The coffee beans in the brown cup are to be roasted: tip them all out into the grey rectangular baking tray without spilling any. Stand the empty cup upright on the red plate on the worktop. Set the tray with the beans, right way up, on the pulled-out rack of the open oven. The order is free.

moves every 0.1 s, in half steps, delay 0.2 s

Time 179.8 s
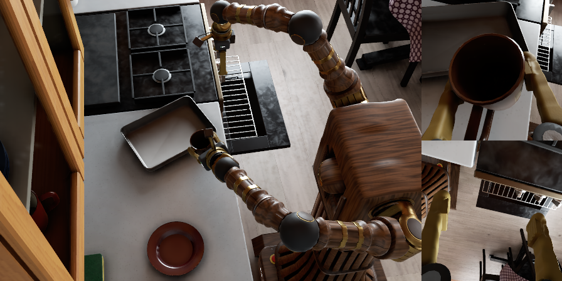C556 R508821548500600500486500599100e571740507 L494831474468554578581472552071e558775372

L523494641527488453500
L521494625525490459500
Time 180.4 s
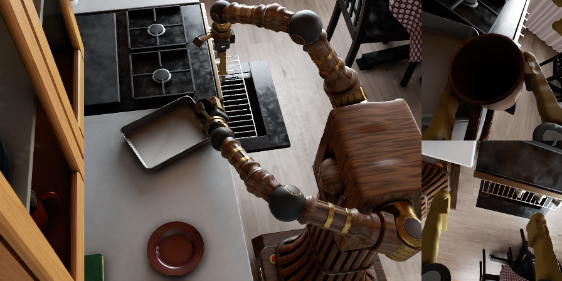C556 R508821548500600500486501599100e571740507 L498830506480546586559435549071e554787396

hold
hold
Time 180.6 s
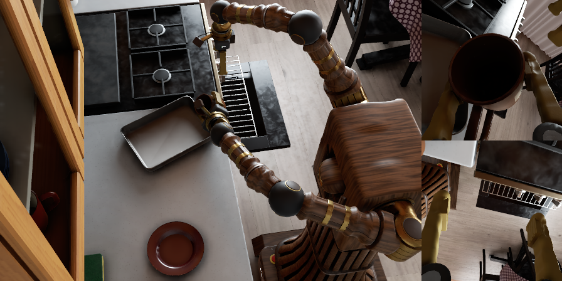C556 R508821548500600500486501599100e571740507 L498830510481545587554431547071e554789401

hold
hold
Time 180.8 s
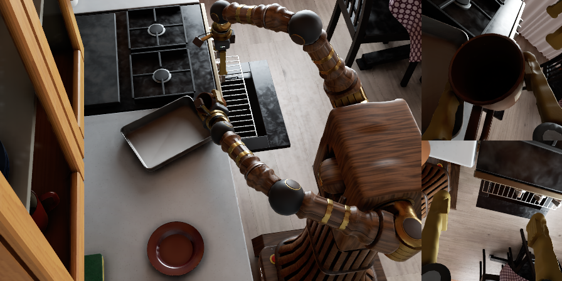C556 R508821548500600499486501599100e570741507 L498830511481544588553430547071e555790402

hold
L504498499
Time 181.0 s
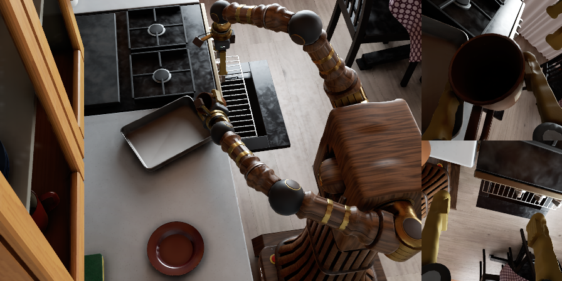C556 R508821548500600499486501599100e570741507 L498830511481544588553429547071e555790402

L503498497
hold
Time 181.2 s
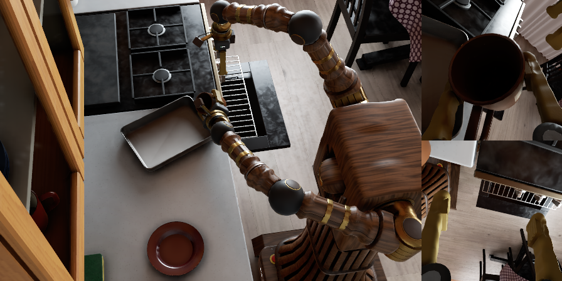C556 R508821548500600499486501599100e570741507 L498830511481544588553429547071e555790402

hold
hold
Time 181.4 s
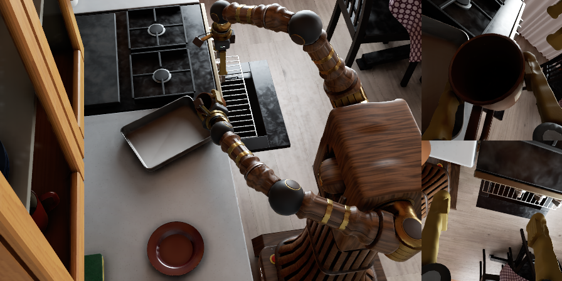C556 R508821548500600499486501599100e570741507 L498830511481544588553429547071e555790402

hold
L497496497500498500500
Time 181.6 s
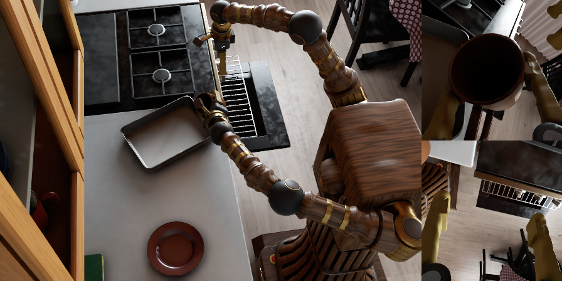C556 R508821548500600499486501599100e570741507 L498830511481544588553430547071e554790402

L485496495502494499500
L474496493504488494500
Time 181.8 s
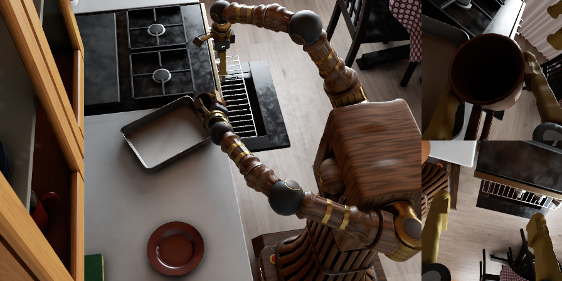C556 R508821548500600499486501599100e570741507 L498830511481544588553430547071e554790402

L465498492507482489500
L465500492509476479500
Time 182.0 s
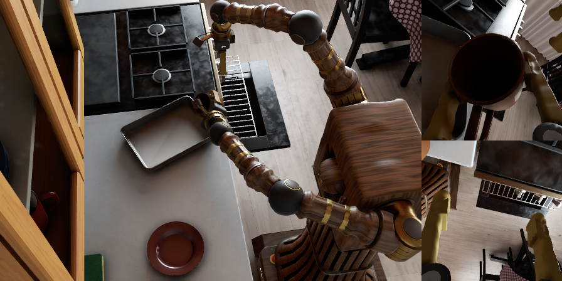C556 R508821548500600499486501599100e570741507 L496830511480544588552429547071e554791403

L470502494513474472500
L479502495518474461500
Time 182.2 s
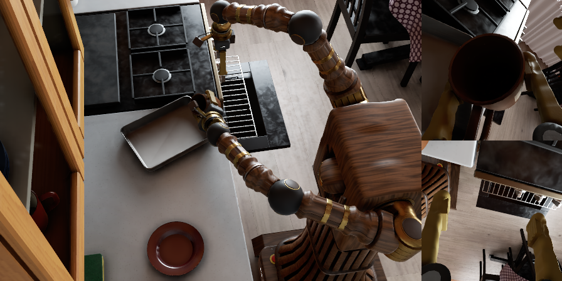C556 R508821548500600499486501599100e570741507 L493831510477543587547426549071e554792403

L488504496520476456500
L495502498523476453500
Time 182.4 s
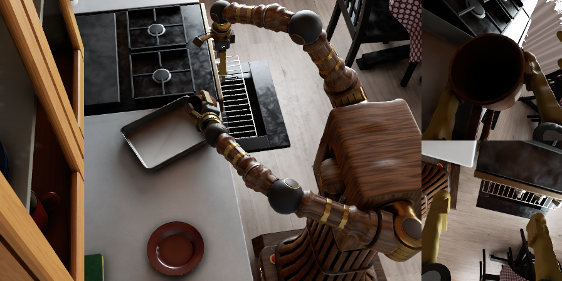C556 R508821548500600499486501599100e570741507 L490831510474542587537421549071e555793404

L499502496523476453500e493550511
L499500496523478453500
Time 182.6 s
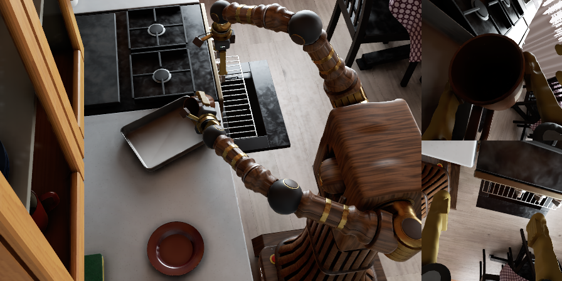C556 R508821548500600499486501599100e570741507 L488832510473540588524415546071e554794405

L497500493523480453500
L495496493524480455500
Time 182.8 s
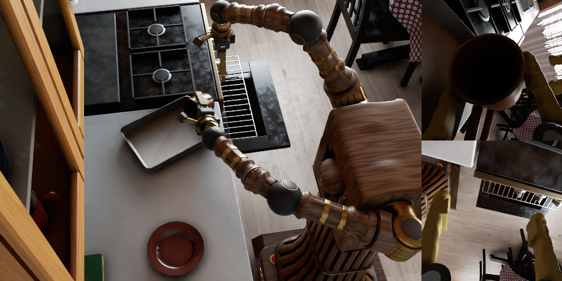C556 R508821548500600499486501599100e570741507 L488832510473538588509410542071e554795405

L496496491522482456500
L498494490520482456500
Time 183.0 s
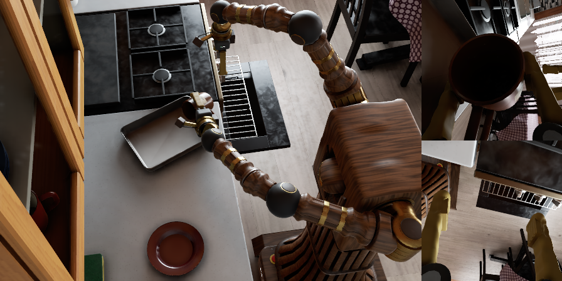C556 R508821548500600499486501599100e570741507 L487832509473536589495407536071e554797404

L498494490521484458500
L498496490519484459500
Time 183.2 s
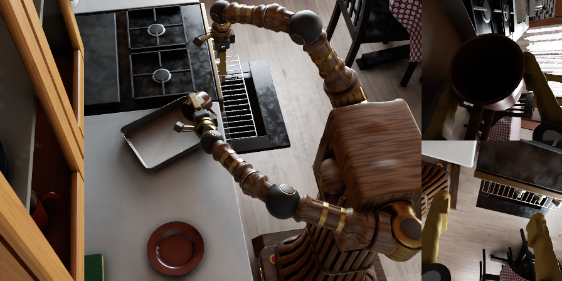C556 R508821548500600499486501599100e571741507 L486832509472534590481406530071e553799404

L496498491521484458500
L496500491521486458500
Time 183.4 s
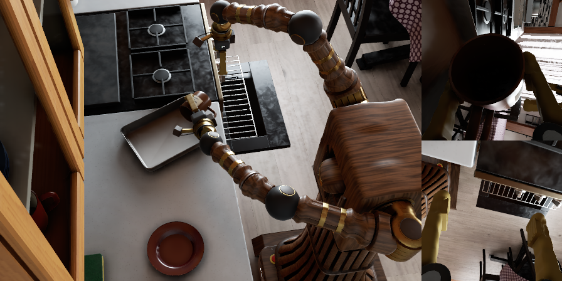C556 R508821548500600499486501599100e571741507 L485832508472532590469408523071e553799403

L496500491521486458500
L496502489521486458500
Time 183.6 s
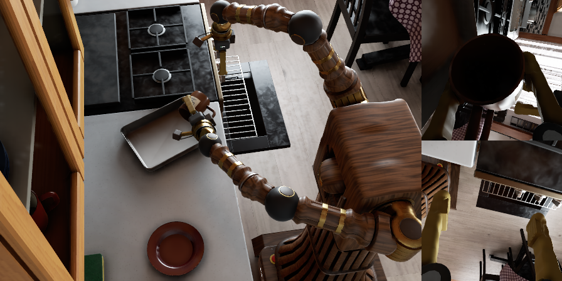C556 R508821548500600499486501599100e571741507 L484832508472531591457411517071e553800403

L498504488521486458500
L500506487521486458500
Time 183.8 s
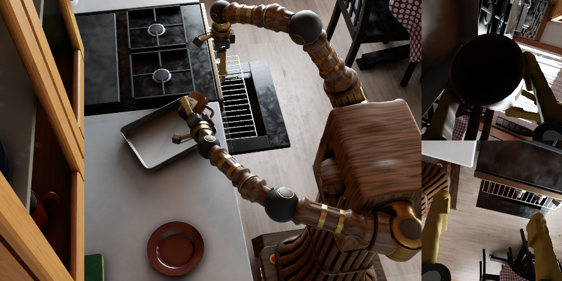C556 R508821548500600499486501599100e571741507 L483832507472529592447416510071e553801403

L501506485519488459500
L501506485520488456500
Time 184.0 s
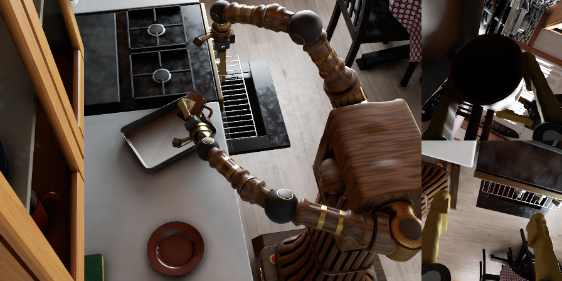C556 R508821548500600499486501599100e571741507 L482833507472527592437423503071e553803402

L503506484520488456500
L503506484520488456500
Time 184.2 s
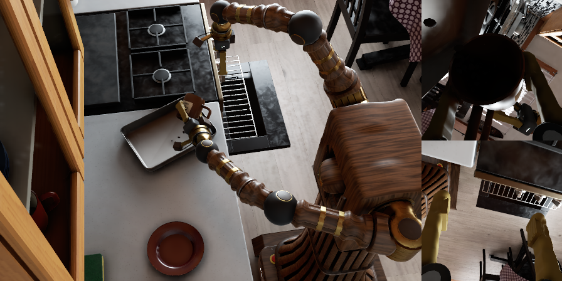C556 R508821548500600499486501599100e571741507 L482833506472525593428430497071e552804402

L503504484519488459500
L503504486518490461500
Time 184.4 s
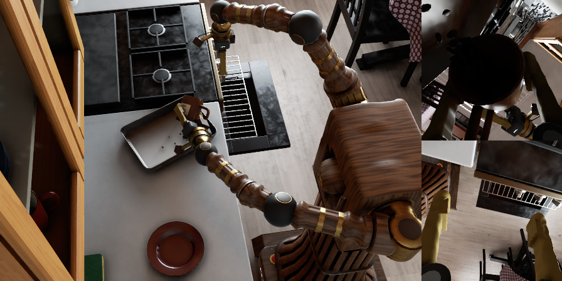C556 R508821548500600499486501599100e571741507 L481834505472524593420440491071e552805401

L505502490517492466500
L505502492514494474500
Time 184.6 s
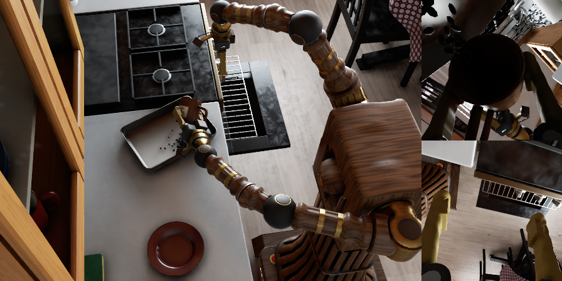C556 R508821548500600499486501599100e570741507 L480834504471522593414450485071e552806400

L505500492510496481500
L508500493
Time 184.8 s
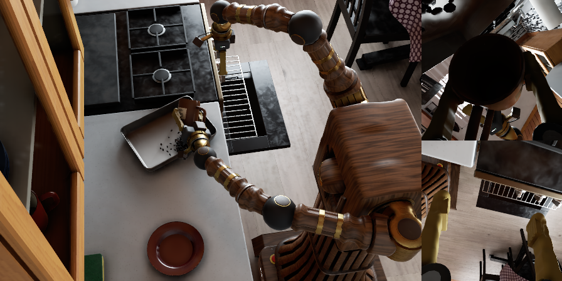C556 R508821548500600499486501599100e570741507 L480835503471521594410460481071e552807399

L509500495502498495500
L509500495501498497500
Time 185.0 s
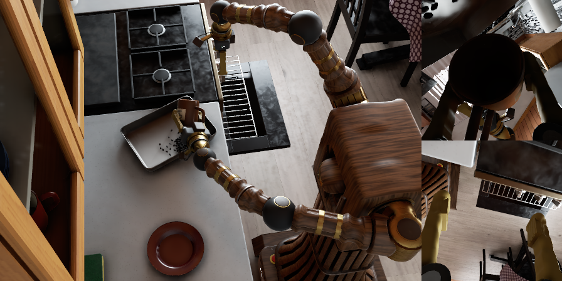C556 R508821548500600499486501599100e570741507 L480835503471520594409465480071e552807399

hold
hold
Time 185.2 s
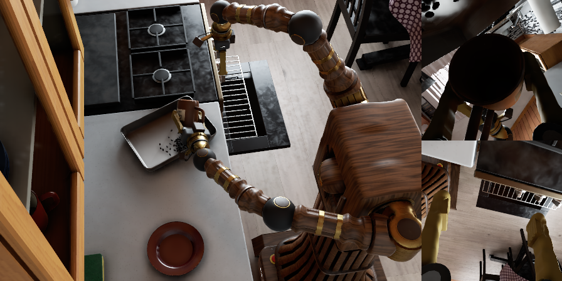C556 R508821548500600499486501599100e570741507 L480835503471519594408466479071e552807399

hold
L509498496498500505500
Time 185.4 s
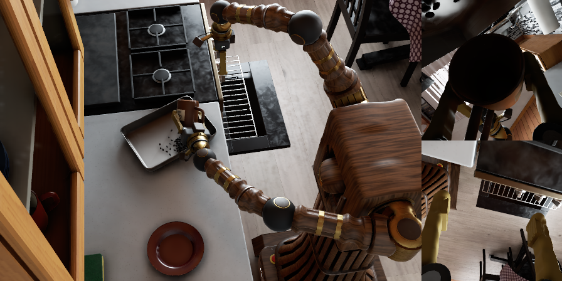C556 R508821548500600499486501599100e570741507 L480835502471519594408466479071e551807399

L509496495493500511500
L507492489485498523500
